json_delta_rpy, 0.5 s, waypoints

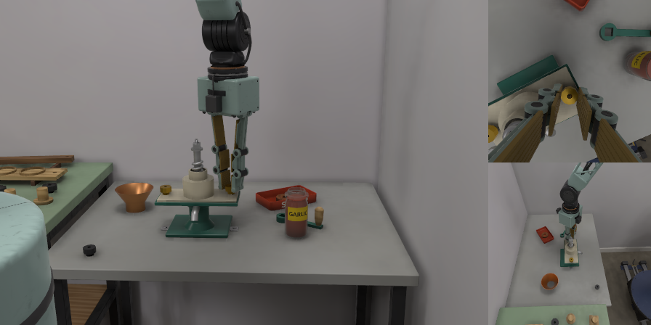R 389 -737 126, -1 0 -100, -98 -17 1, 26. Base. Camera -550 45 512, 72 -64 -27, -66 -75 -1

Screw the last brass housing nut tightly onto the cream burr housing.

{"arm": {"position": {"x": 0.1, "y": 0.0, "z": -1.1}, "rotation": {"roll": -0.1, "pitch": -0.6, "yaw": -48.0}, "grip": 0.00}, "base": {"forward": 0.0, "left": -0.1, "turn_left": 0.0}}
